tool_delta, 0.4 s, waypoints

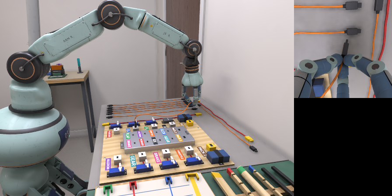R 205 313 860, 8 99 6, 92 -5 -39, 2, tips 0 -10 147, 7 5 147, -8 5 147. Base. Camera 367, -1 31 95, 100 4 0

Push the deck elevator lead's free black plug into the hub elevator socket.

R501500501500500500508t500502499i514507499m502499499 B499500500
